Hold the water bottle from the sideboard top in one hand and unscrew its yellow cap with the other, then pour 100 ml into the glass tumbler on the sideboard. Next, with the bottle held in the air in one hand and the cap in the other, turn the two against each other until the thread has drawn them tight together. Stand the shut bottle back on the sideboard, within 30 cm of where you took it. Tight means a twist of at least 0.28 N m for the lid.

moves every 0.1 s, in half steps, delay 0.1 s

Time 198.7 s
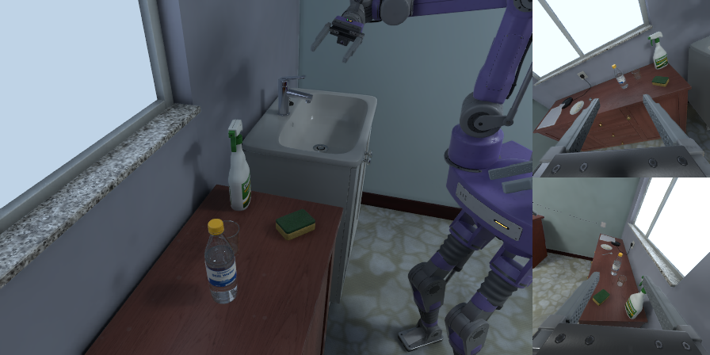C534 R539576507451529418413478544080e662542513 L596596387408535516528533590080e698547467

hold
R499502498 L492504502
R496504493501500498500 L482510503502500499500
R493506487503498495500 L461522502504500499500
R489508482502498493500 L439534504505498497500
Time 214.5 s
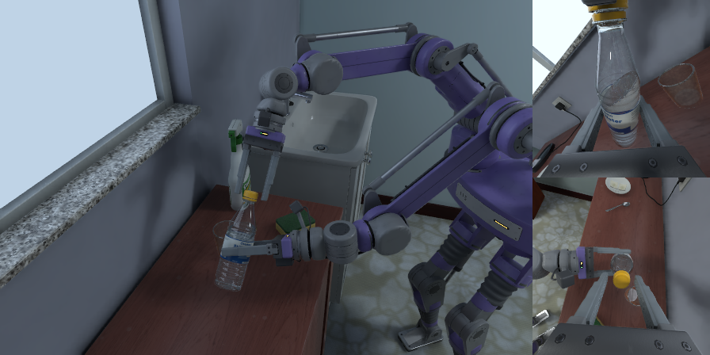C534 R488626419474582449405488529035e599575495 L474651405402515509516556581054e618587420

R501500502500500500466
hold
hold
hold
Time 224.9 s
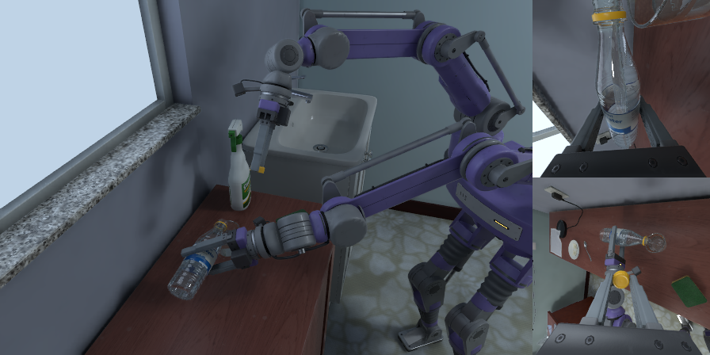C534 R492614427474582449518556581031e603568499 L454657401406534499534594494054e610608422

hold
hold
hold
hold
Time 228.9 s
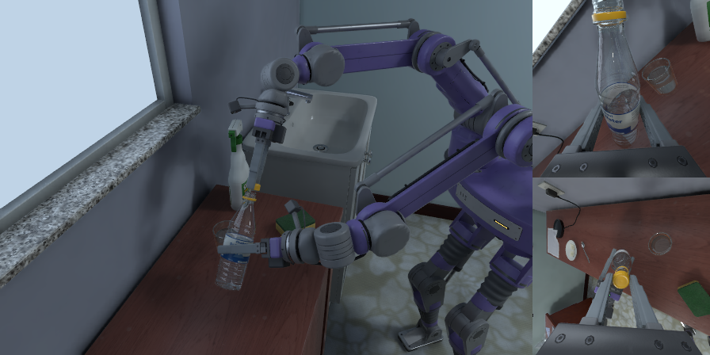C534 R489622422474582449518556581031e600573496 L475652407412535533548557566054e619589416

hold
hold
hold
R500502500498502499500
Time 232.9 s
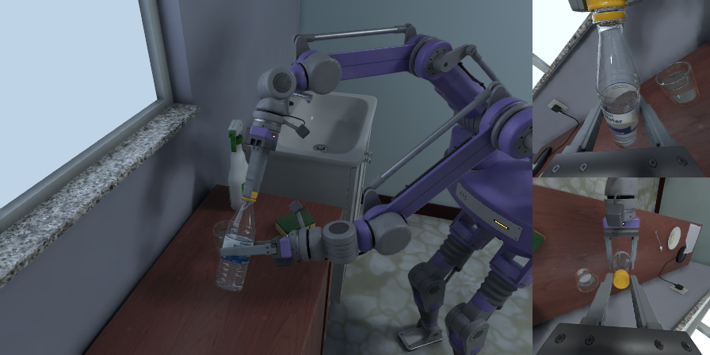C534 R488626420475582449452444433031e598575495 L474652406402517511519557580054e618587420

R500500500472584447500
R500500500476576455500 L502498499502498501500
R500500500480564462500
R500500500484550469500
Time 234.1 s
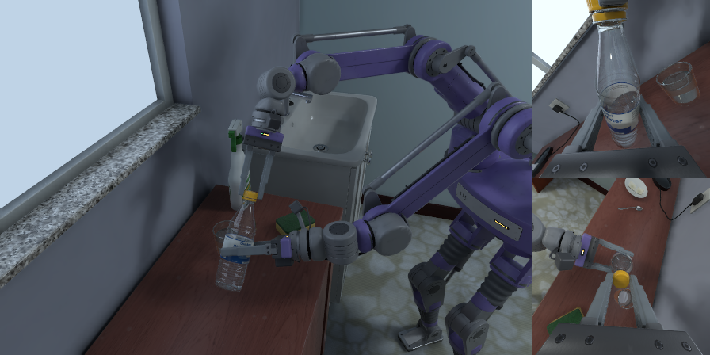C534 R488626420475582448404474505031e598576495 L474652406402517512519557580054e618587420

hold
hold
hold
hold
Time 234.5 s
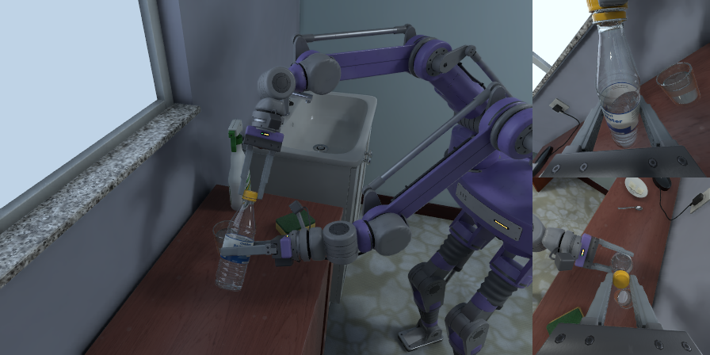C534 R488626420475582448404474504031e598576495 L474652406402517512519557580054e618587420

hold
hold
R500500500500502500518
hold
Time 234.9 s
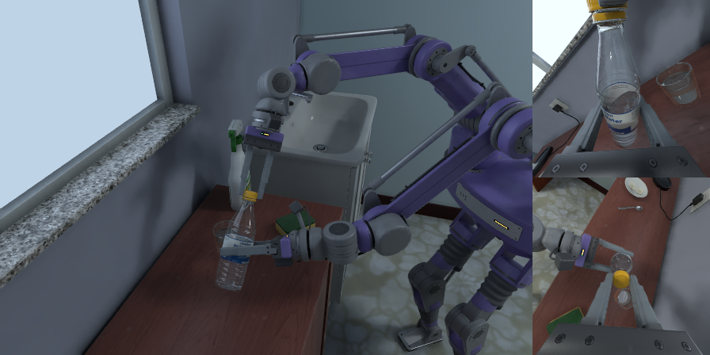C534 R488626420475582448404474505031e598575495 L474652406402517512519557580054e618587420

hold
hold
hold
hold
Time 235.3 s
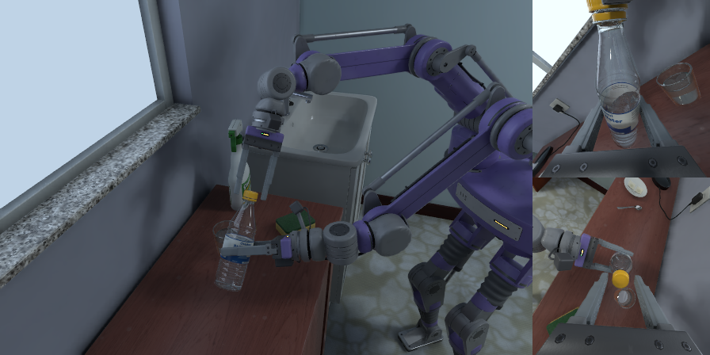C534 R488626420475582449404474505049e598575495 L474651406402516512519557580054e618588420

R502498501
R503492505
R505482511
R509468525
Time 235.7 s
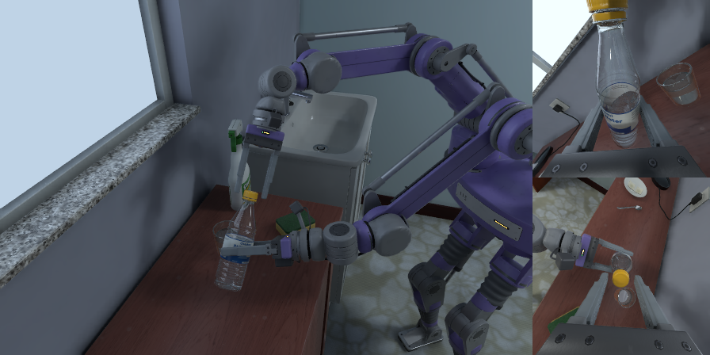C534 R488625421475582449404474505049e599574495 L474652406402516512519557580054e618588420

R510458537
R501468549 L499500498503498497500
R490484554 L496504493507498494500
R486494543 L492506486514498492500
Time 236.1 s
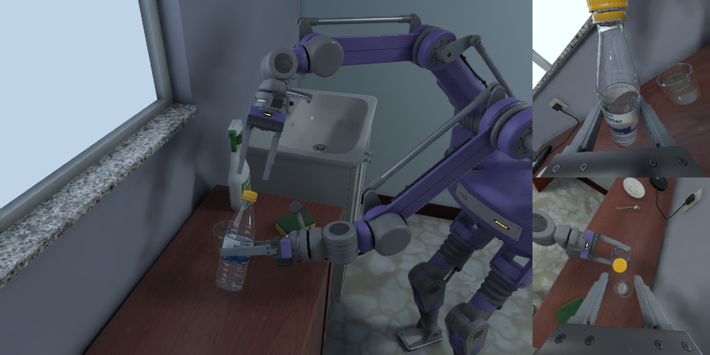C534 R489618429475582449404474505049e601570499 L474652405402518511519555581054e618587420

R491500527 L489506480522498490500
R497502511 L488504476527498487500
R499500504 L487500473529498486500
L484500471531498486500
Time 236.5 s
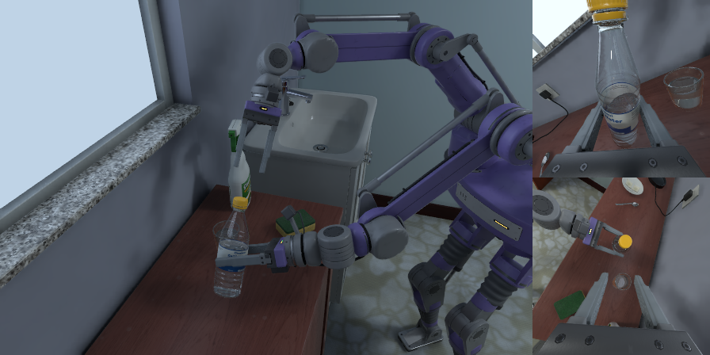C534 R487618434475582448404474505049e601570501 L471653400404525514522535591054e618590417

L484502471531498484500
L485506473531498484500
L487510474529496486500
L488520476526496489500
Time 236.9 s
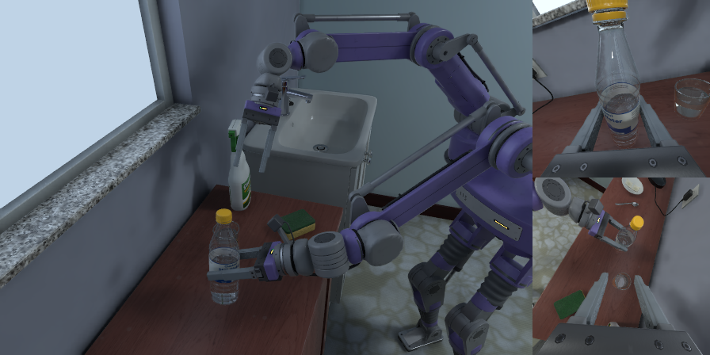C534 R487618434475582449404474505049e601570501 L468655394407532519523510597054e616596413

L489528482520498491500
L493528489
L497522495
L499516498500500500500
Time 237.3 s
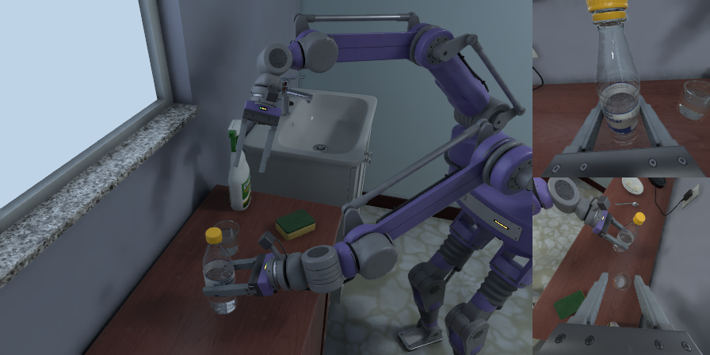C534 R487618434475582449404474505049e601570501 L466661391408534521523500597054e614604411

L501510498
hold
hold
hold
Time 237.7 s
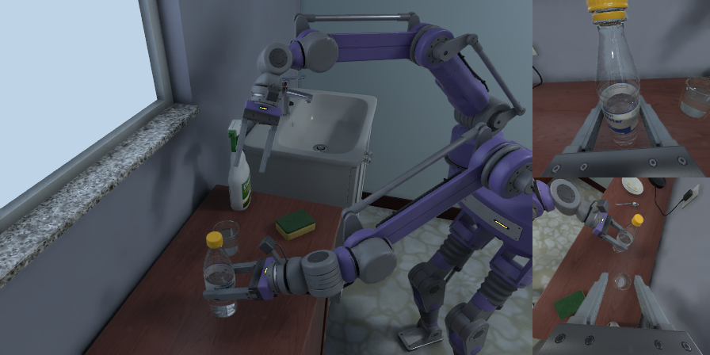C534 R487618434475582449404474505049e601570501 L466662391408534522523500597054e614605411

hold
L500500500500500500500
hold
hold
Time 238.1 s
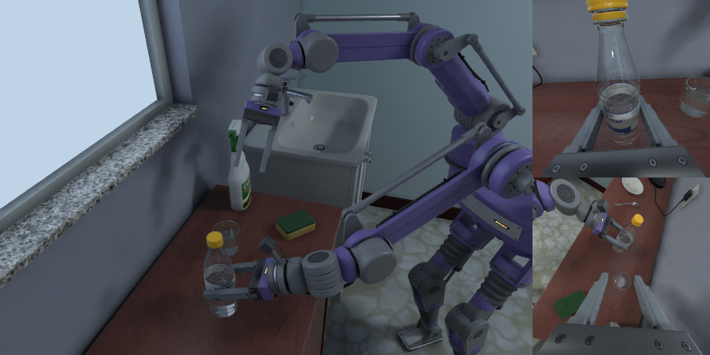C534 R487618434475582449404474505049e601570501 L466662391408533522523500597054e614605411

hold
L500500500500500500523
hold
hold
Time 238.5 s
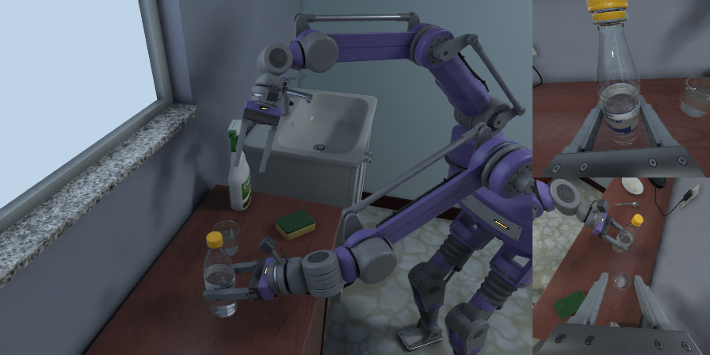C534 R487618434475582449404474505049e601570501 L466662391408533522523500597070e614604411

hold
L502500499
L512496497
L527490493499500498500
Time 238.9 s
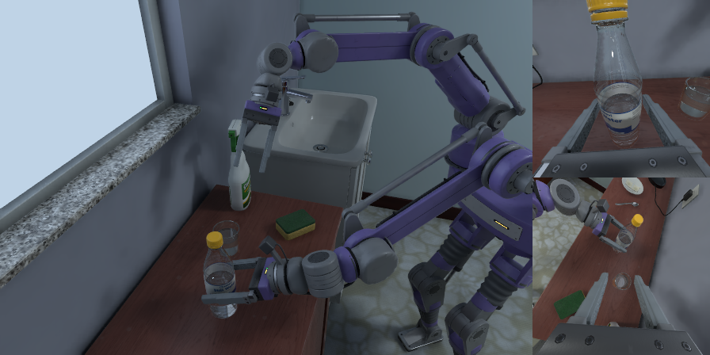C534 R487618434475582449404474505049e601570501 L466662391408533522523500597077e614604411

L550482487
L568472484
L578460482
L578454482
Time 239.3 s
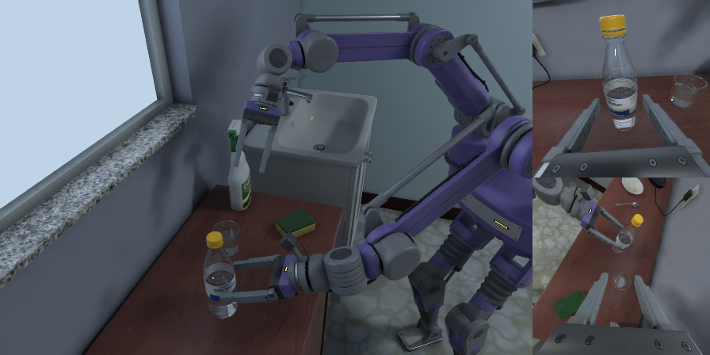C534 R487618434475582448404474505049e600570501 L481656388408534521523500597077e622588410

L570452484
L558454485
L539466490
L523480494
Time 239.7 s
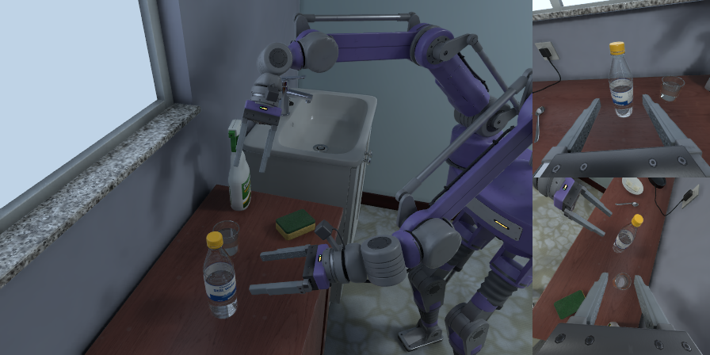C534 R487618434475582448404474505049e600570501 L493646385408534521523500597077e630575411

L510492497
hold
hold
hold
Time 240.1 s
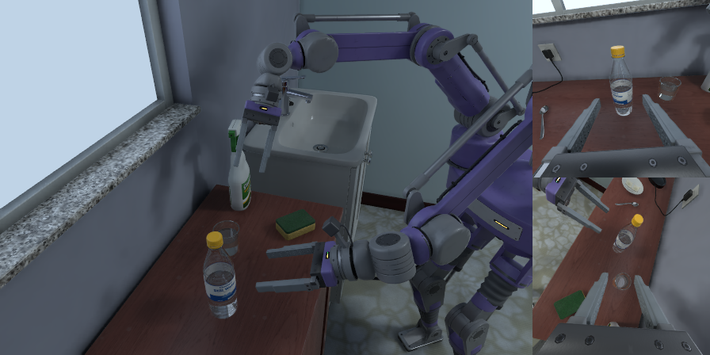C534 R487618434475582449404474505049e601570501 L495645384409534521523500597077e631574411

hold
hold
hold
hold
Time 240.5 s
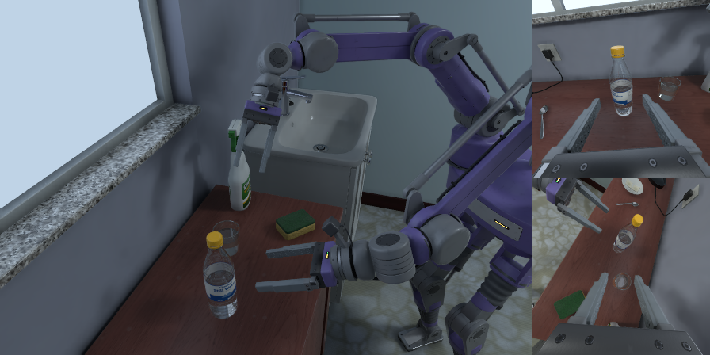C534 R487618434475582449404474505049e601570501 L495645384409534521523500597077e631574411

hold
hold
hold
hold
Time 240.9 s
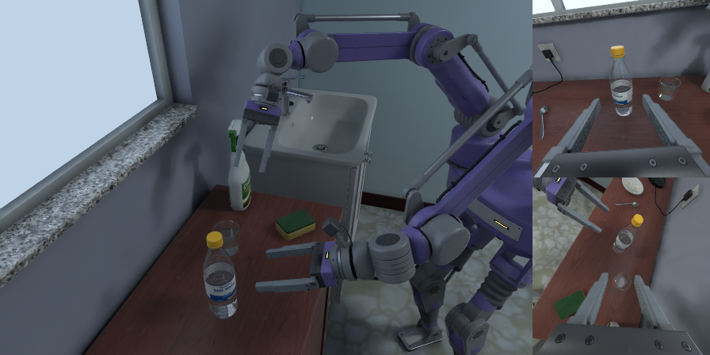C534 R487618434475582449404474505049e601570501 L495645384409534521523500597077e631574411

hold
hold
hold
hold
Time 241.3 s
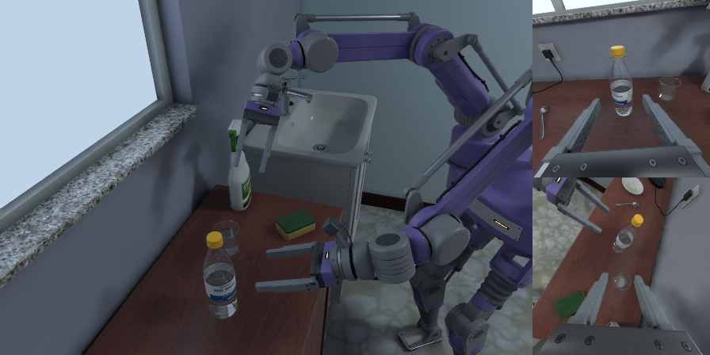C534 R487618434475582449404474505049e601570501 L495645384409534521523500597077e631574411

hold
hold
hold
hold
